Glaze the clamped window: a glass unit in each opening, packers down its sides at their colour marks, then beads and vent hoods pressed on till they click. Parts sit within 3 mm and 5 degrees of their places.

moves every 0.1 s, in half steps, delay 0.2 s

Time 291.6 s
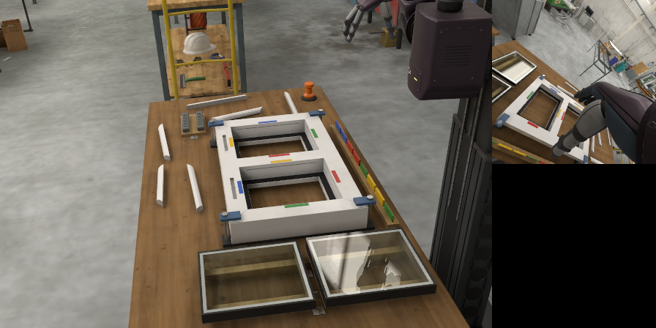C531 R563594538500600500400500500081t513490603i518589604m503590605r489590602l476588586e594539605

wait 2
Ri501500500r500491501l500498501
Rm501500500r500464495l502480506
Ri502500500m502500500r502447472l505455497
Rr502458456l506449473
Rr502482464l503469461
Rl502491469
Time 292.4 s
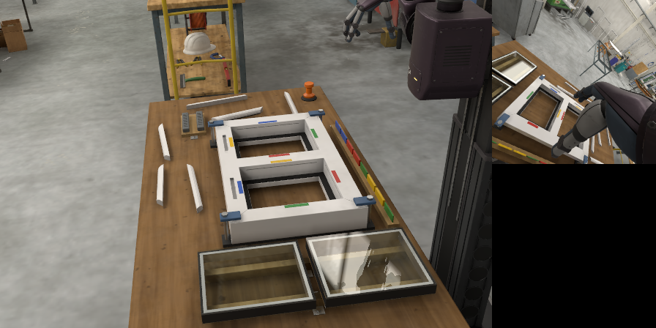C531 R563594538500600500400500500081t513490603i519589604m505590605r490541585l480552588e594539605

Rl500500489
Rr500500496l500501496
R500502500r500500498l500500498
Rr500500498e499492499
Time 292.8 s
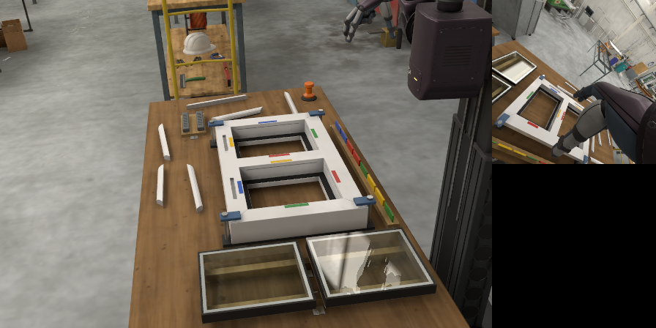C531 R563594538500600500400500500081t513489603i520589604m505590605r491533559l482532552e594539605

Rr500500499l501500499e498482496
Re497472495
Re497468492
Re495464490
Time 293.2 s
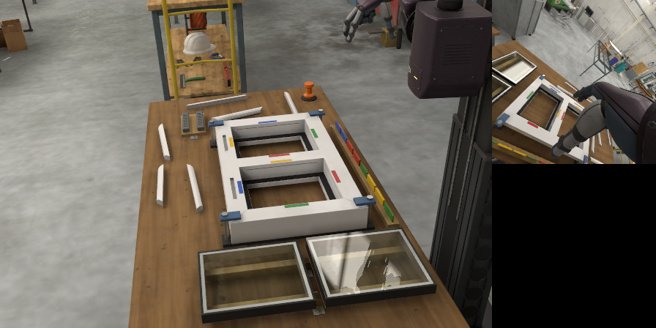C531 R563594538500600500400500500081t513489603i520589604m505590605r492533556l482532550e593536605

Re497464489
Re497464489
Re497470489
R501500499e497476492
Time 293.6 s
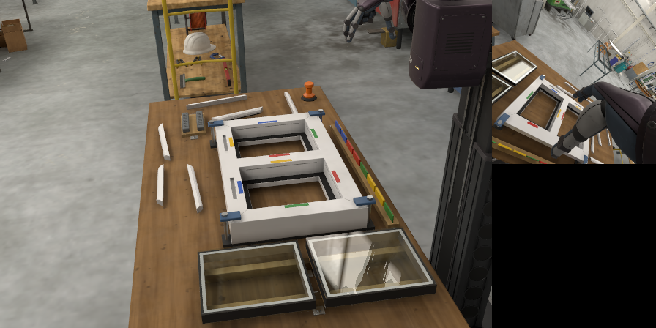C531 R563594538500600500400500500081t513489603i520589604m505590605r492533556l482533550e593529603

Re498484493
R500498500
hold
hold
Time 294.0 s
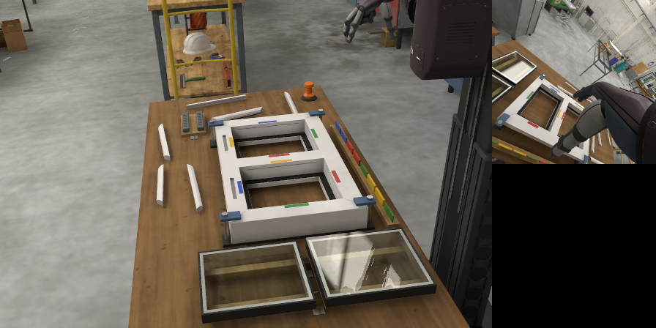C531 R563594538500600500400500500081t513489603i520589604m505590605r492533556l482533550e592526602

hold
hold
R501500499497502497500
R504500496493504493500
